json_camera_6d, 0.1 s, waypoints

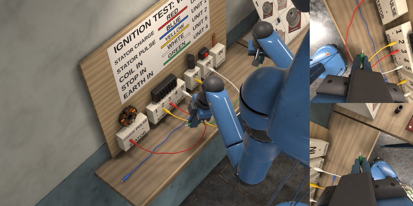R 432 -180 1949, 14 39 91, 98 7 -18, 11. L 146 74 1779, -24 59 77, -25 -80 54, 11. Base. Camera 2397, -12 -65 -75
{"right": {"position": [0.432, -0.180, 1.949], "rotation": [0.140, -0.917, 0.373, 0.980, 0.075, -0.184], "gripper": 0.011}, "left": {"position": [0.146, 0.074, 1.779], "rotation": [-0.939, 0.060, -0.338, -0.247, -0.802, 0.544], "gripper": 0.011}, "base": [0.000, 0.000, 0.000]}

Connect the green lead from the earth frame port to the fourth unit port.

{"right": {"position": [0.418, -0.174, 1.944], "rotation": [-0.147, -0.897, 0.416, 0.987, -0.164, -0.006], "gripper": 0.000}, "left": {"position": [0.175, 0.049, 1.796], "rotation": [-0.980, -0.153, -0.126, 0.051, -0.809, 0.586], "gripper": 0.000}, "base": [0.000, 0.000, 0.000]}
